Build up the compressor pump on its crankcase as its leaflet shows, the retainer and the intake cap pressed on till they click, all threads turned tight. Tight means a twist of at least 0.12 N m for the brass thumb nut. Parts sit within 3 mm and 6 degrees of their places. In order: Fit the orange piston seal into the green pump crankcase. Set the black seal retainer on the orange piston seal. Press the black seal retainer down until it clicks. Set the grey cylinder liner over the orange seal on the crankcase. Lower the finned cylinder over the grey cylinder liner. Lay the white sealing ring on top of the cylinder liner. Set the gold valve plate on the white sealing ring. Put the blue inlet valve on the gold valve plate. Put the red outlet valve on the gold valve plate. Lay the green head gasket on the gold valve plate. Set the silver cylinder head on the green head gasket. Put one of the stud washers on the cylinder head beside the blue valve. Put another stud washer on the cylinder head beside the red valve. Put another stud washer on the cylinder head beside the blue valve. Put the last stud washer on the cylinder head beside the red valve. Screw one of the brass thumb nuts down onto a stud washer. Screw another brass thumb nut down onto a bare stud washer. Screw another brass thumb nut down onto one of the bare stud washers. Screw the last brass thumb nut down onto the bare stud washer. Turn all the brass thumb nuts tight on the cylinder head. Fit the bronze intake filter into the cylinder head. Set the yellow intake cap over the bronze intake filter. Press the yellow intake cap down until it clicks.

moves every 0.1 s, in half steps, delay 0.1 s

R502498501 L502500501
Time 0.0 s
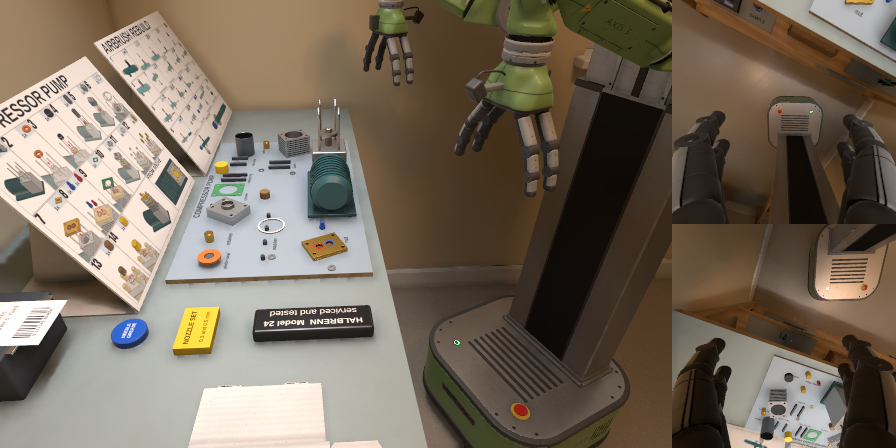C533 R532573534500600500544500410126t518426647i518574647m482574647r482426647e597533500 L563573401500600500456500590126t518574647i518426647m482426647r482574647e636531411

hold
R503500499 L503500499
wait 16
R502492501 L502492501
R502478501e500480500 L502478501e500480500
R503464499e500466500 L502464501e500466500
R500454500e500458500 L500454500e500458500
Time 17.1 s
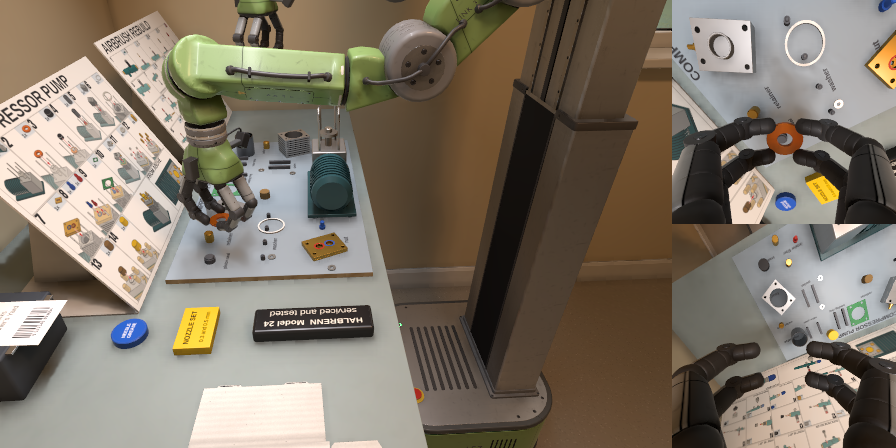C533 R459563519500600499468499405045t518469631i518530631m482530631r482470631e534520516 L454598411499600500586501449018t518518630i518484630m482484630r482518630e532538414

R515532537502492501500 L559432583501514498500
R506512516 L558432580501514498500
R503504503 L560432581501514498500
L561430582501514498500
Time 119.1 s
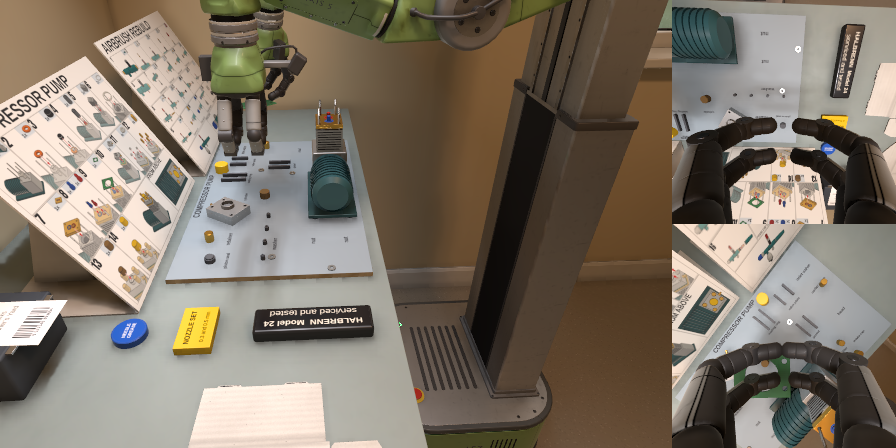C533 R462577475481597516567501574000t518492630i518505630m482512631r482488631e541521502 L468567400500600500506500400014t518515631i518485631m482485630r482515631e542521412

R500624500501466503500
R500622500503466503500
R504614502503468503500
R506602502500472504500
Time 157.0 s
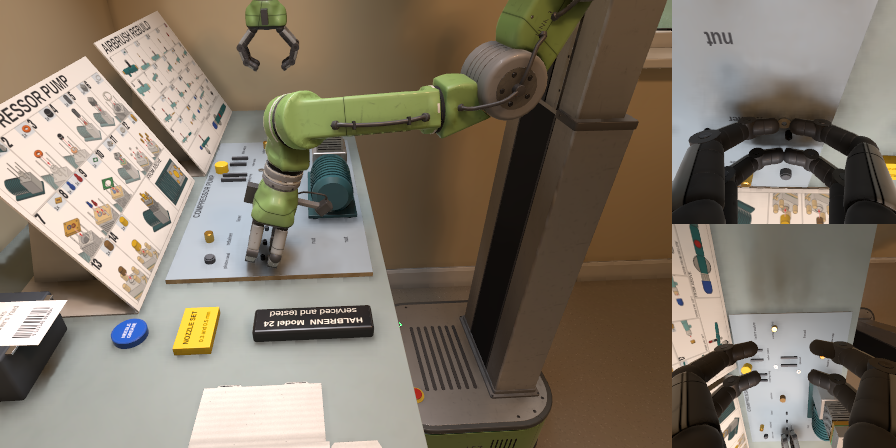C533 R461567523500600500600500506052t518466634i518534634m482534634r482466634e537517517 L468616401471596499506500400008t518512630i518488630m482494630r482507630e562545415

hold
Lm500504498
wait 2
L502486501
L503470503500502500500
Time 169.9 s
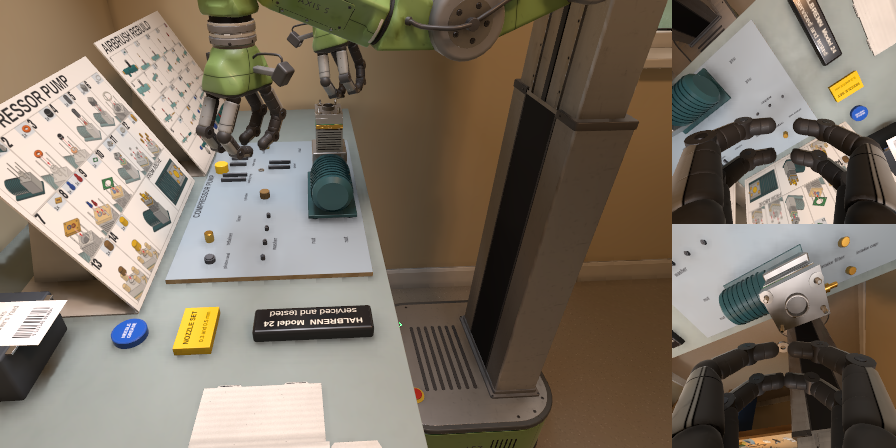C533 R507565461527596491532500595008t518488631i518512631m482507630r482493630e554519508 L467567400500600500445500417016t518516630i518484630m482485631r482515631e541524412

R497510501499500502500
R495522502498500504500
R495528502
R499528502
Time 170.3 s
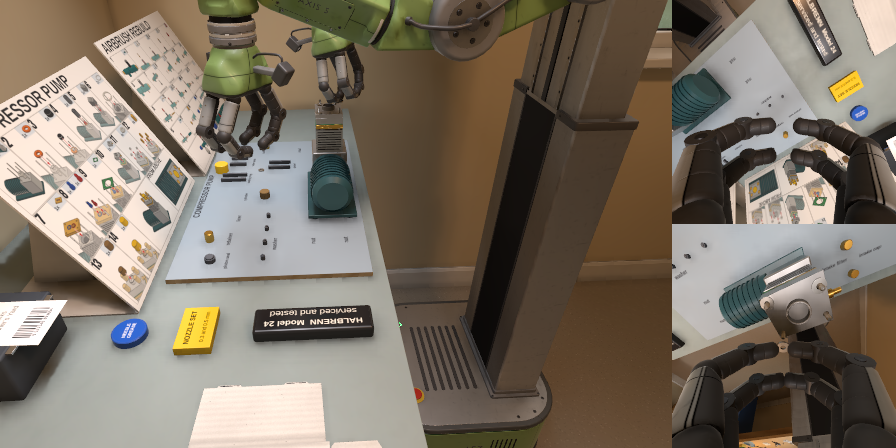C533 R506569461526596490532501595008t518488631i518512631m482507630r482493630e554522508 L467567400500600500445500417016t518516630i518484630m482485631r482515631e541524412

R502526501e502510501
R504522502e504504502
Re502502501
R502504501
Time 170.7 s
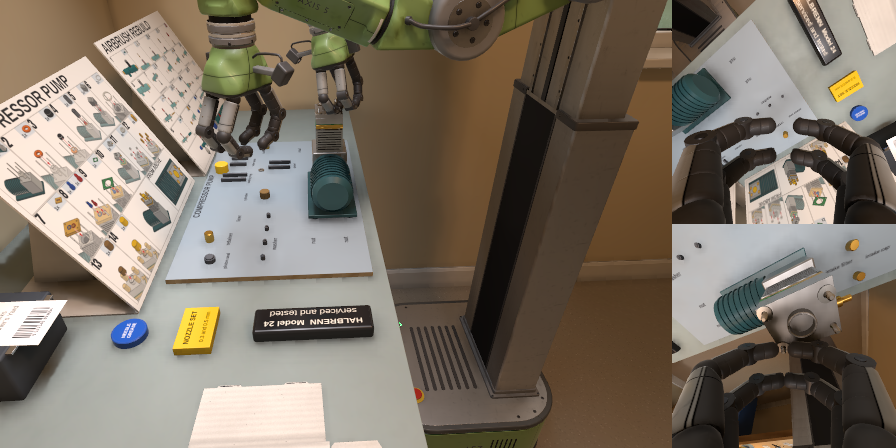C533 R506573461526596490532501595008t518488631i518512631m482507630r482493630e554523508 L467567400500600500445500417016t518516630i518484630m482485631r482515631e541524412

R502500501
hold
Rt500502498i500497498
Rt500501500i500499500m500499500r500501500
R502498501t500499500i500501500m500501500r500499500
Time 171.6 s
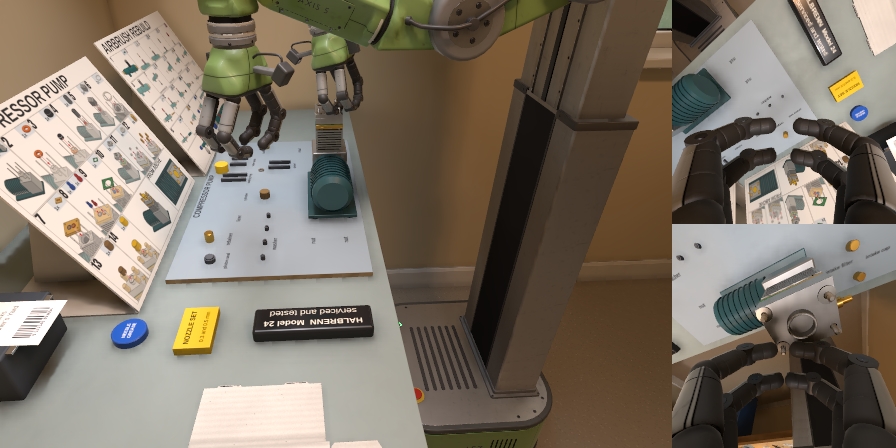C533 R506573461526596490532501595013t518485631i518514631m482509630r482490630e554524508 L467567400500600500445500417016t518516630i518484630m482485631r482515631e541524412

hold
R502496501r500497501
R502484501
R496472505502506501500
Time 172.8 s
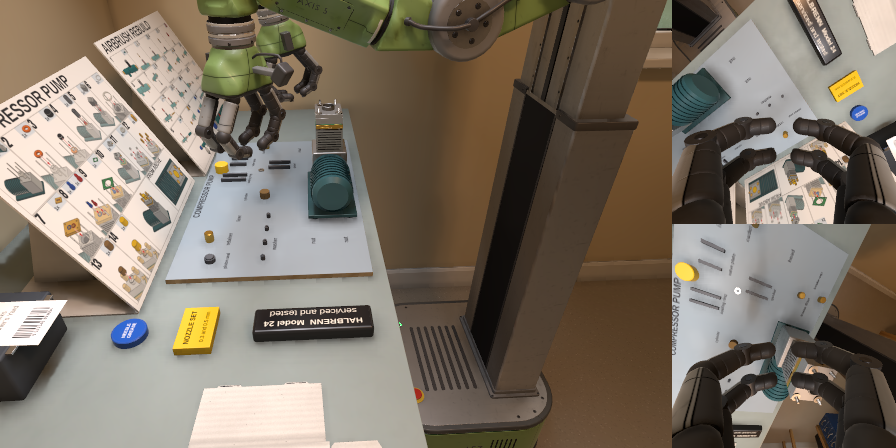C533 R474575480518598506594481527015t518485631i518515631m482515630r482485631e535520504 L467567400500600500445500417016t518516630i518484630m482485631r482515631e541524412

R436594540528584520500
R441598538526582521500
R448598531521570522500
R460590524516554518500
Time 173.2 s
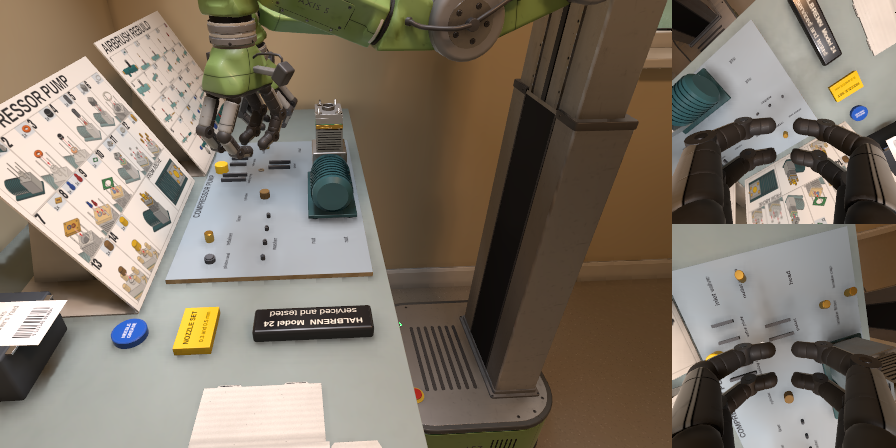C533 R461595488512598516595493469015t518485631i518515631m482515630r482485631e527530502 L467567400500600500445500417016t518516630i518484630m482485631r482515631e541524412

R477570514510532513500
R493546506503514508500
R502522501
hold
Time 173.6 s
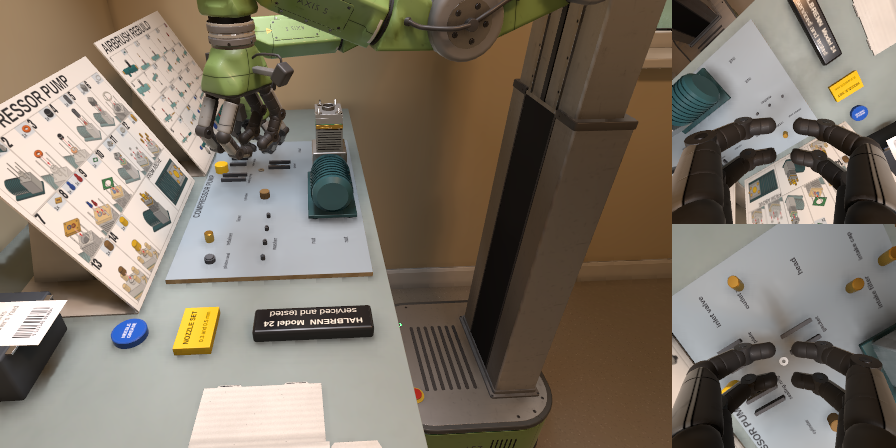C533 R458606490510598519589500455015t518485631i518515631m482515630r482485631e525533502 L467567400500600500445500417016t518516630i518484630m482485631r482515631e541524412

hold
hold
hold
hold
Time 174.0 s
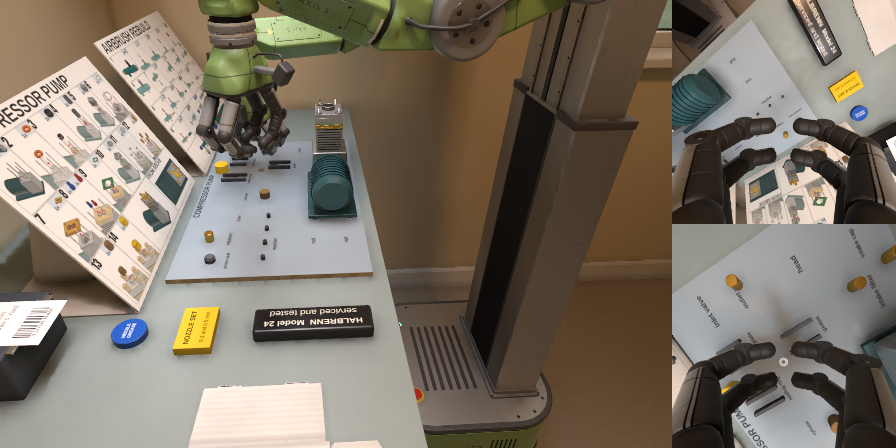C533 R458606490509598518589500455015t518485631i518515631m482515630r482485631e525533502 L467567400500600500445500417016t518516630i518484630m482485631r482515631e541524412

hold
hold
R502506501
R502516501
R500528500
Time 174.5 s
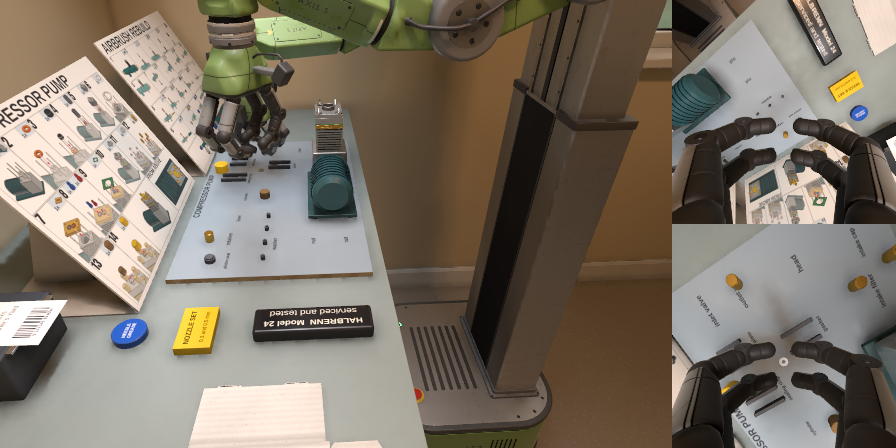C533 R458607490509598518589500455015t518485631i518515631m482515630r482485631e525534502 L467567400500600500445500417016t518516630i518484630m482485631r482515631e541524412

R500536500
R500538500
R502534501
R502524501
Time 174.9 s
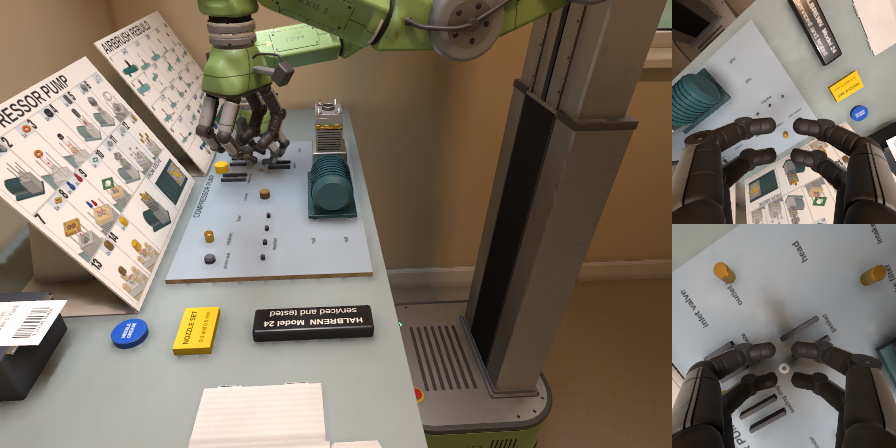C533 R457614489510598519589500455015t518485631i518515631m482515630r482485631e523534501 L467567400500600500445500417016t518516630i518484630m482485631r482515631e541524412

R504514502
R502504501
R504502502
hold
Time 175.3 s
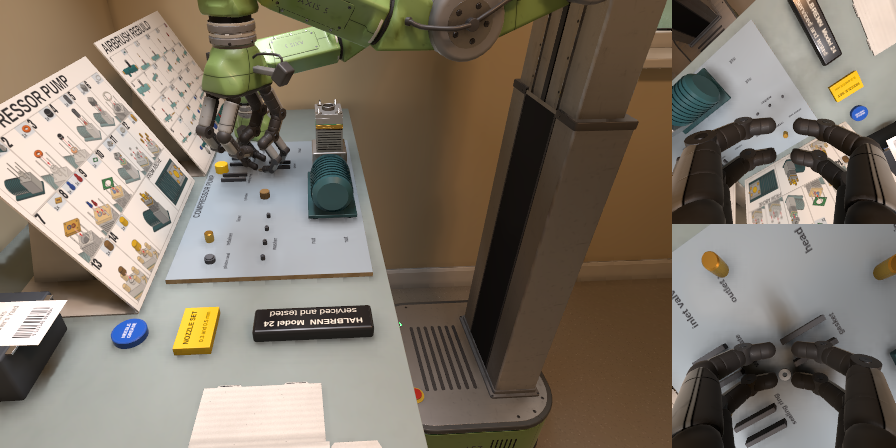C533 R457617489509598518589500455015t518485631i518515631m482515630r482485630e523535501 L467567400500600500445500417016t518516630i518484630m482485631r482515631e541524412

hold
Rt500506500i500495500m500496501r500505501
hold
Ri500495500m500495501
Rt500504500i500494500m500495500r500505500
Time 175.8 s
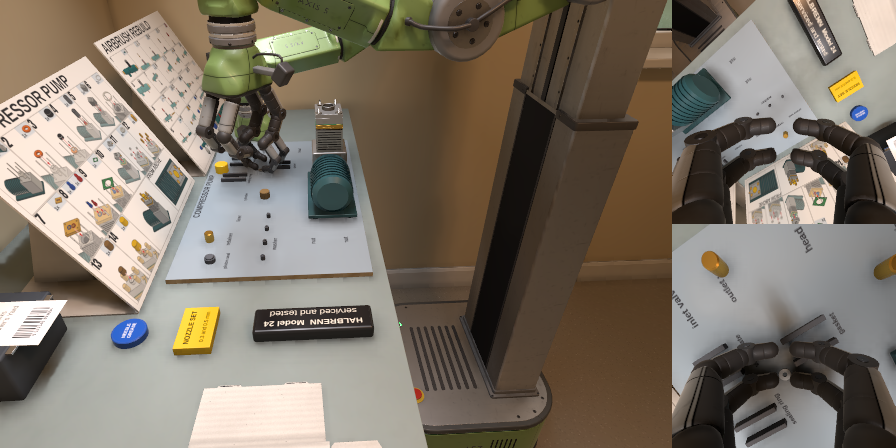C533 R457617489509598518589500455006t518490631i518512631m482513631r482488631e523535501 L467567400500600500445500417016t518516630i518484630m482485631r482515631e541524412

Rt500503500i500494500m500500499r500500499
Rt500504499i500494499m500500499
Rt500502499i500499499m500498499r500502499
Rt500501498i500497497m500495498r500505498
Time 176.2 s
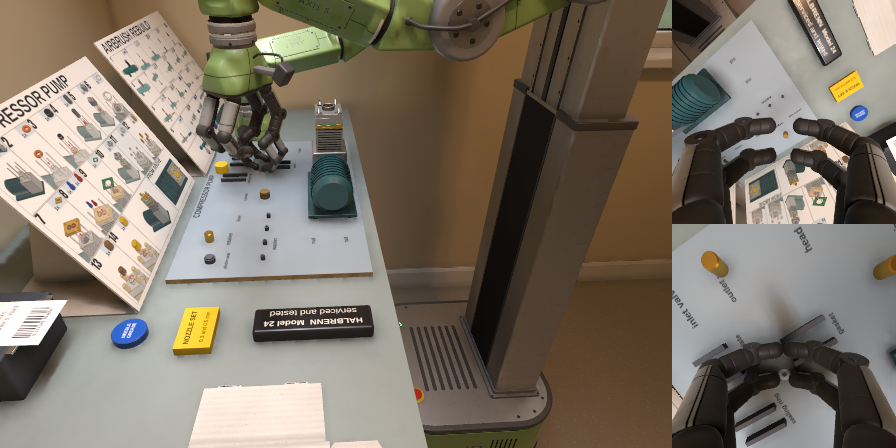C533 R457617489509598518589500455000t518493631i518506631m482512630r482488630e523535501 L467567400500600500445500417016t518516630i518484630m482485631r482515631e541524412

Rt500501498i500496497m500494498r500506498
Rt500503497i500493495m500491496r500509496
Ri500493496m500490496r500510496
Rt500504498r500510495
Rm500490495
R504494502m500490495
R504482502t500502499i500496498m500493497r500508497
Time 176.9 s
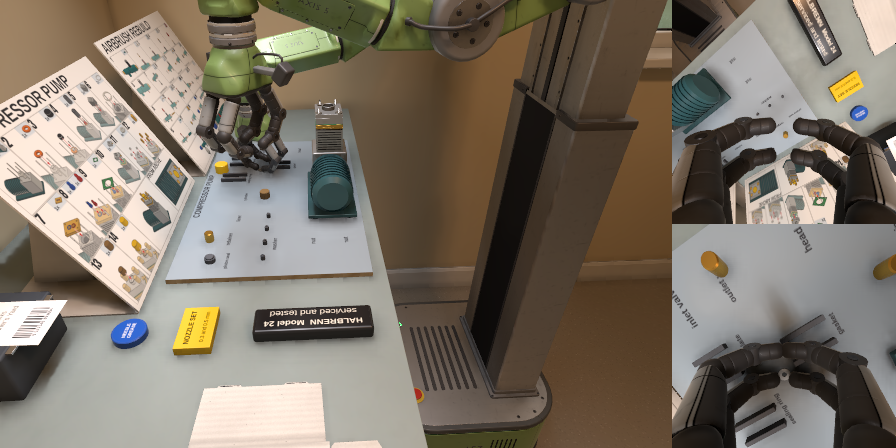C533 R458616489509598518589500455000t518493629i518505629m482512631r482488631e523535501 L467567400500600500445500417016t518516630i518484630m482485631r482515631e541524412

R507456499500502500500t500499500i500499500m500495498r500505498
R517428496500504500500
R533406494500506500500i500500499m500495498
R545394491500510500500
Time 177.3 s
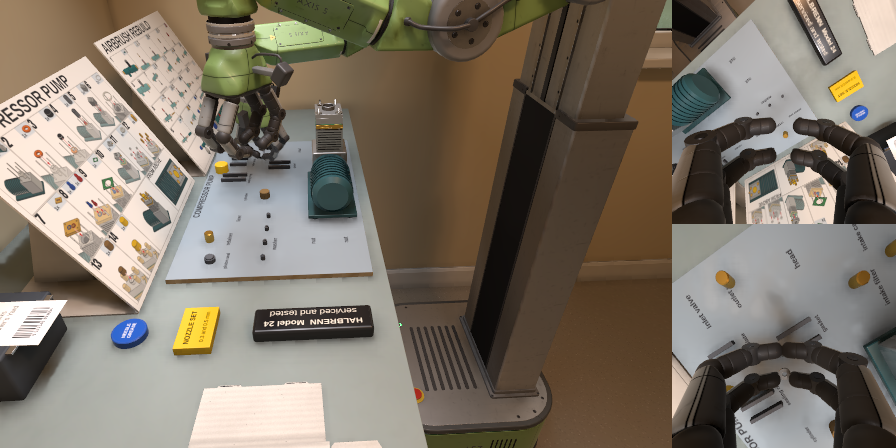C533 R461603489509598518588500453000t518492630i518505630m482512631r482488631e528534502 L467567400500600500445500417016t518516630i518484630m482485631r482515631e541524412

R552392489501512498500i500499499
R553390487501512498500t500502499i500497499m500494497r500506497
R556392486501512498500t500504498i500494497m500491495r500509495
R560396486501512498500t500505497i500493496m500490494r500510494
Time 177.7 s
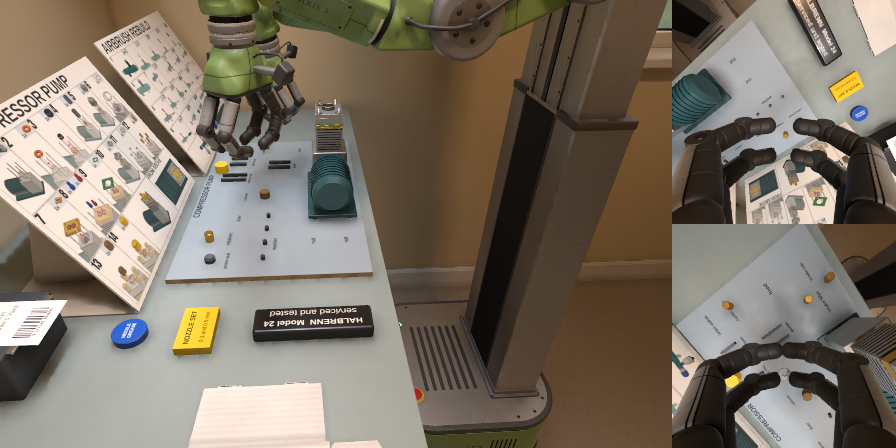C533 R472581486510598517584501446000t518492629i518505629m482512631r482488631e537529504 L467567400500600500445500417016t518516630i518484630m482485631r482515631e541524412

R574410483501512498500t500501500i500499500m500495498r500505498
R592432477502514496500i500499500
R603460476502514496500t500499500i500499500
R602488478499512497500t500500499i500499499m500495497e568470524
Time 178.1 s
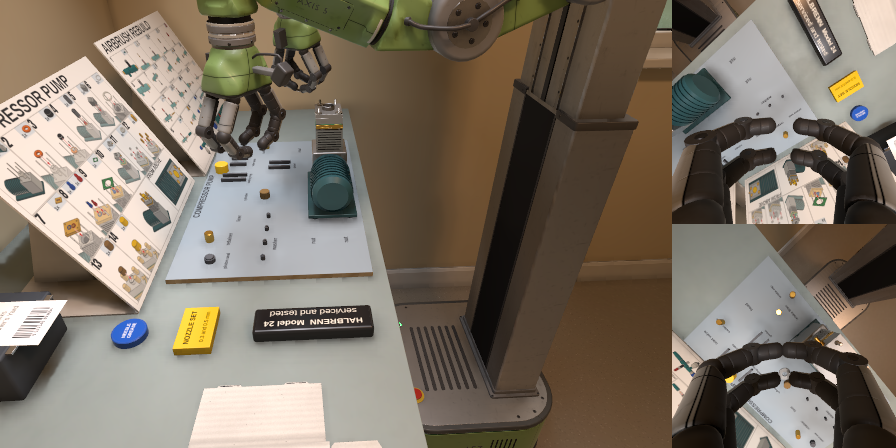C533 R489566482511598516578501438000t518492630i518505630m482512632r482488631e549520507 L467567400500600500445500417016t518516630i518484630m482485631r482515631e541524412

R586504481499508497500
R560510486501506498500t500502499
R534510492t500502500
hold
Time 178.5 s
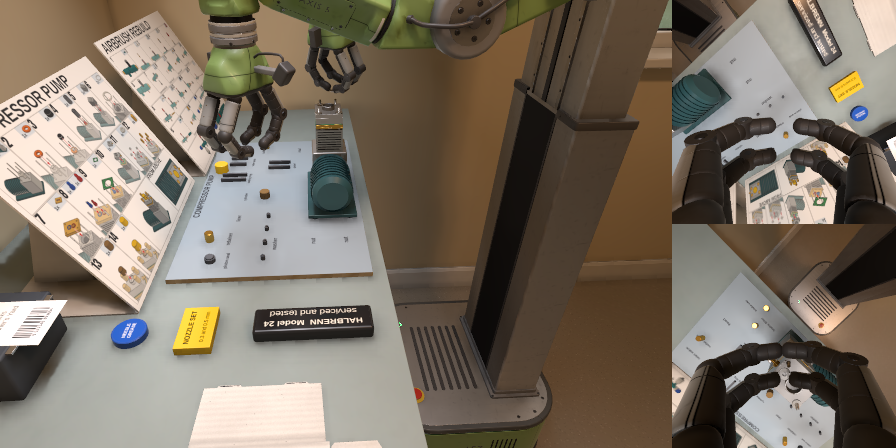C533 R502567479512598516576501435000t518492630i518506630m482512631r482488632e558519511 L467567400500600500445500417016t518516630i518484630m482485631r482515631e541523412

Ri500498499
hold
hold
hold
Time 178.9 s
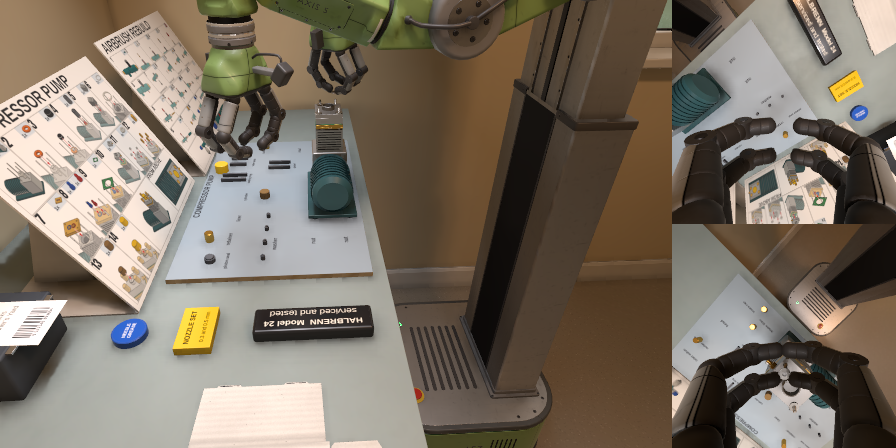C533 R502567479513598516576501434000t518492630i518506630m482512631r482488632e558519511 L467567400500600500445500417016t518516630i518484630m482485631r482515631e541523412

hold
hold
R502500501
hold
hold
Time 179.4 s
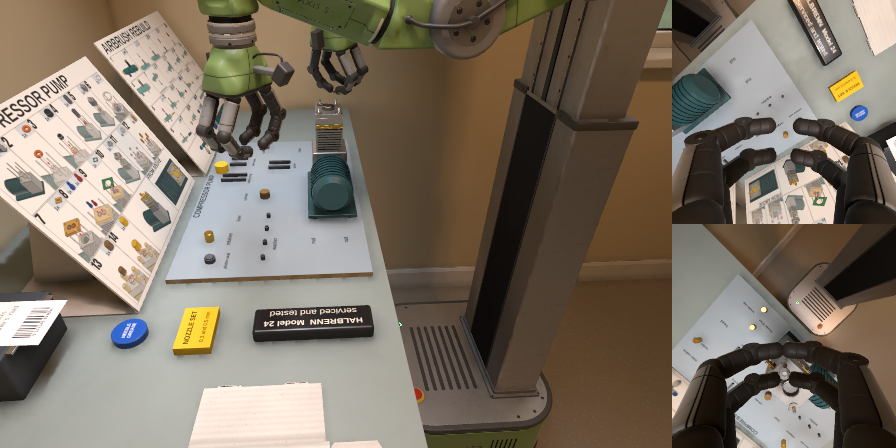C533 R502568479513598516576501434000t518492630i518506630m482512631r482488632e558519511 L467567400500600500445500417016t518516630i518484630m482485631r482515631e541523412

R504504502501500498500
R506512502
R504516502501500498500
R502518501
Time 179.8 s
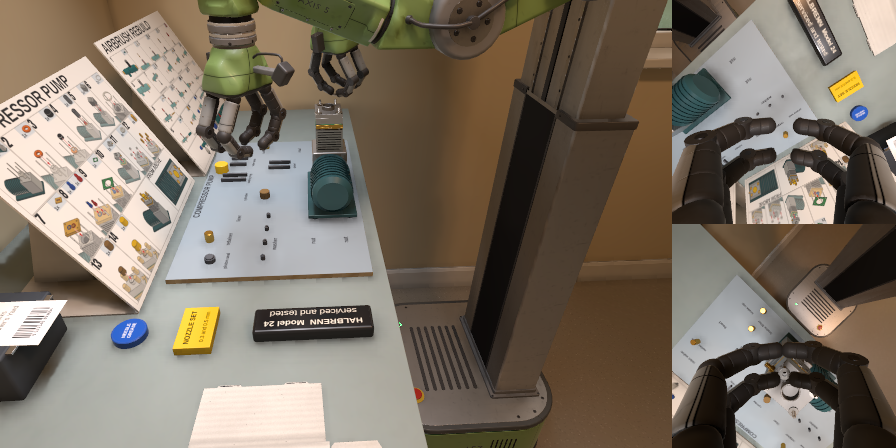C533 R503570479514598516576500435000t518492630i518506630m482512631r482488632e558520511 L467567400500600500445500417016t518516630i518484630m482485631r482515631e541523412

R502520501
R502520501
R504514502
Rr500504498
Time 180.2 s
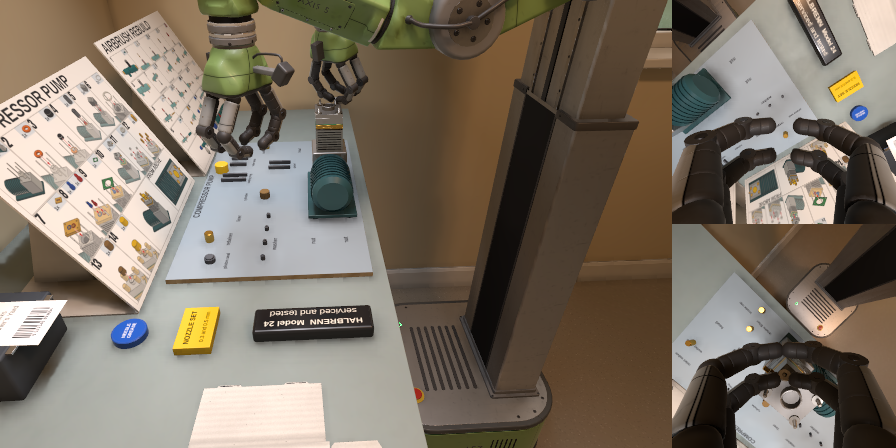C533 R503573479514598516576500435000t518492630i518506630m482509629r482491630e558523511 L467567400500600500445500417016t518516630i518484630m482485631r482515631e541523412

Rr500502499
hold
hold
hold
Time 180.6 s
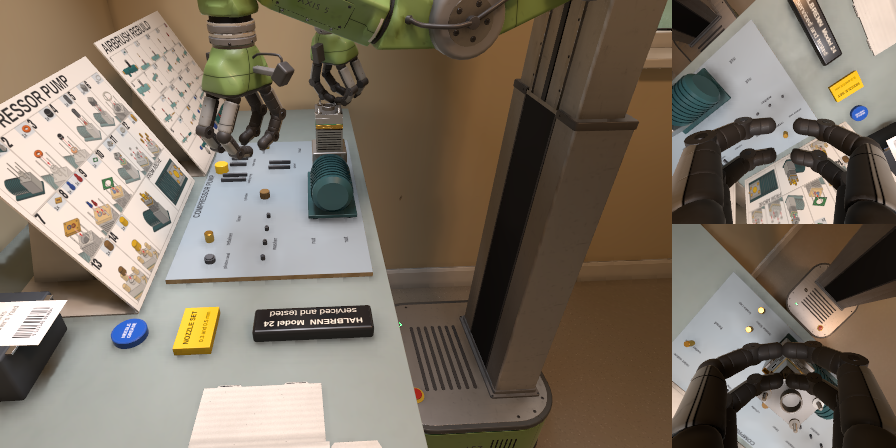C533 R503573479514598516576500434000t518492630i518506630m482509629r482491630e558523511 L467567400500600500445500417016t518516630i518484630m482485631r482515631e541523412

hold
hold
hold
hold
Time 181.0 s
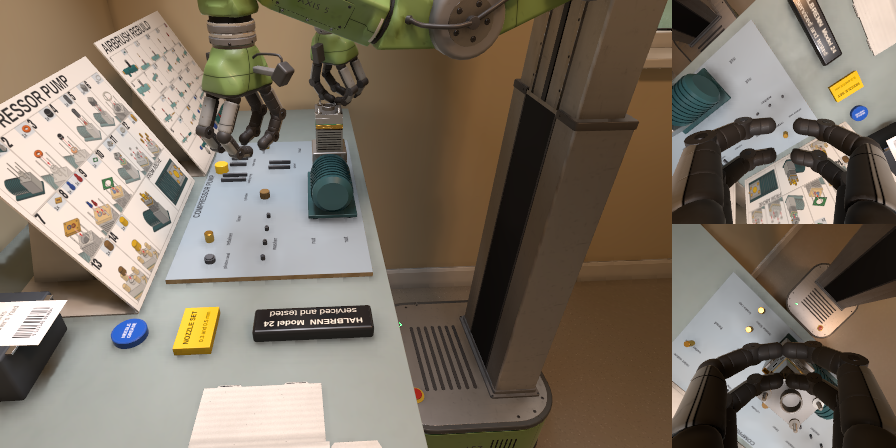C533 R503573479514598516576500434000t518492630i518506630m482509629r482491630e558523511 L467567400500600500445500417016t518516630i518484630m482485631r482515631e541523412

hold
hold
R502498501
Rt500500499i500499500m500499500r500501500
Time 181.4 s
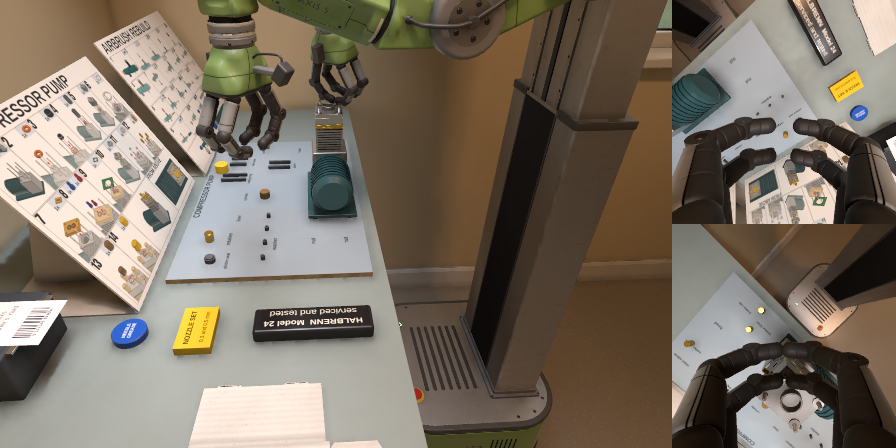C533 R503573479514598516576500434000t518492630i518506630m482509629r482491630e558523511 L467567400500600500445500417016t518516630i518484630m482485631r482515631e541523412

R502498501t500496500i500504500m500503501r500497500
Rt500493501i500509501m500506501r500494501
Rt500493501i500509501m500506501r500494501
hold
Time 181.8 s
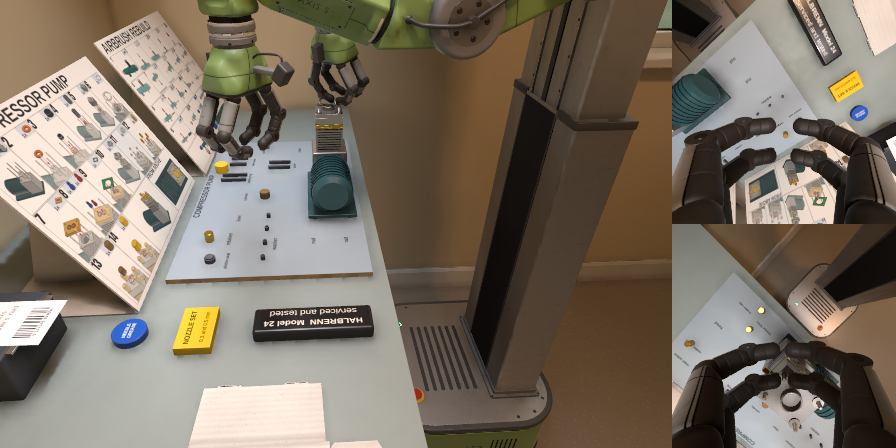C533 R503573479514598516576500434010t518486631i518512630m482513630r482487630e558523511 L467567400500600500445500417016t518516630i518484630m482485631r482515631e541523412

hold
Rr500499500
hold
hold
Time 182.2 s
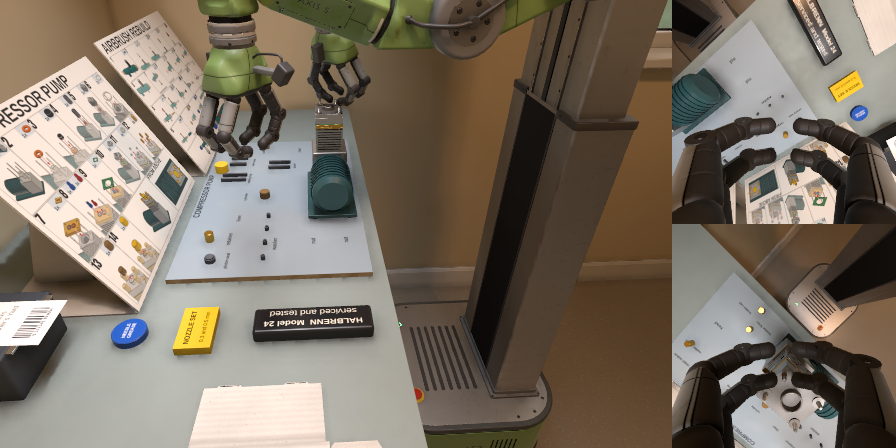C533 R503573479514598516576500435015t518484631i518515631m482515631r482485631e558523511 L467567400500600500445500417016t518516630i518484630m482485631r482515631e541523412

hold
hold
hold
hold
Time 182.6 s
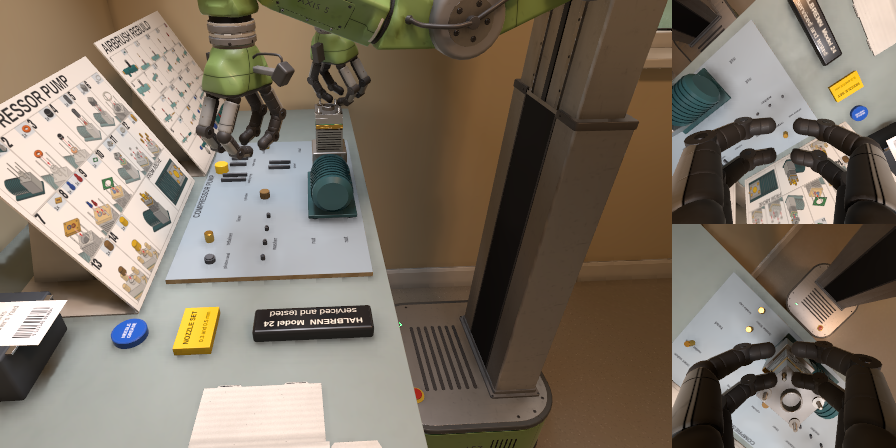C533 R503573479514598516576500435015t518484631i518515631m482515631r482485631e558523511 L467567400500600500445500417016t518516630i518484630m482485631r482515631e541523412

hold
hold
hold
hold
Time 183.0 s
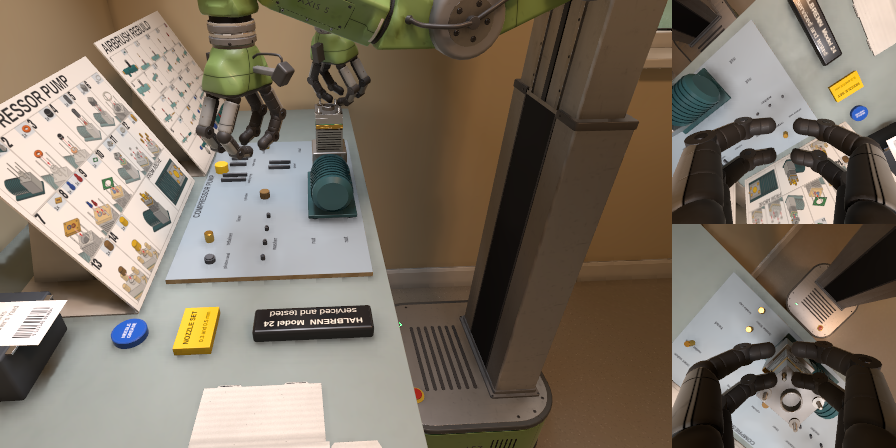C533 R503573479514598516576500435015t518484631i518515631m482515631r482485631e558523511 L467567400500600500445500417016t518516630i518484630m482485631r482515631e541523412

hold
hold
hold
hold
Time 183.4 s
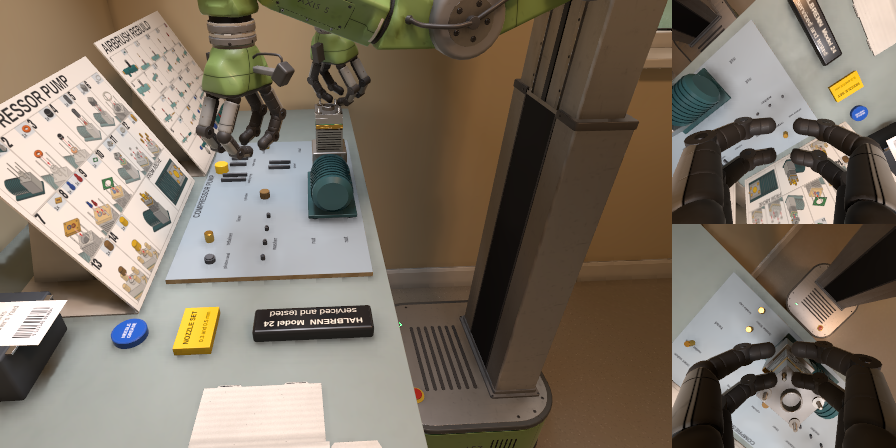C533 R503573479514598516576500435015t518484631i518515631m482515631r482485631e558523511 L467567400500600500445500417016t518516630i518484630m482485631r482515631e541523412

hold
hold
hold
hold
